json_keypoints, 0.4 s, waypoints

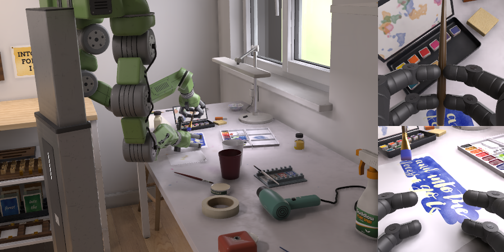R 453 139 21, 77 52 -37, 56 -83 0, 46, tips 18 -31 131, 18 31 131, -18 31 131, -18 -31 131. L 577 313 82, 44 43 -79, 68 -74 -3, 1, tips 19 9 131, 18 -8 131, -18 -9 130, -18 10 130. Base. Camera -527 -1574 649, 48 84 -27, 86 -51 -5
{"right": {"points": [360.5, 77.0, 64.8, 435.1, 166.3, 20.9, 471.7, 111.6, 20.9], "thumb": [18.3, -31.1, 130.7], "index": [18.4, 30.7, 130.8], "middle": [-18.4, 30.9, 130.6], "ring": [-18.4, -30.9, 130.7]}, "left": {"points": [524.3, 261.3, 176.4, 584.0, 305.2, 81.4, 569.5, 321.0, 82.0], "thumb": [18.9, 9.1, 130.8], "index": [18.4, -8.3, 131.2], "middle": [-18.4, -9.0, 129.7], "ring": [-18.4, 10.2, 129.8]}, "base": [0.0, 0.0, 0.000]}

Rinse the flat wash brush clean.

{"right": {"points": [359.9, 74.8, 51.6, 434.7, 163.5, 6.7, 471.0, 108.5, 6.8], "thumb": [18.3, -31.3, 130.2], "index": [18.4, 31.0, 130.9], "middle": [-18.4, 38.8, 133.5], "ring": [-18.4, -46.9, 134.6]}, "left": {"points": [477.9, 167.8, 167.5, 536.8, 212.3, 72.3, 523.2, 227.0, 72.9], "thumb": [18.6, -10.4, 115.1], "index": [19.4, 19.6, 109.2], "middle": [-17.4, 20.0, 104.6], "ring": [-17.4, -19.9, 104.7]}, "base": [-0.2, -0.2, 0.000]}
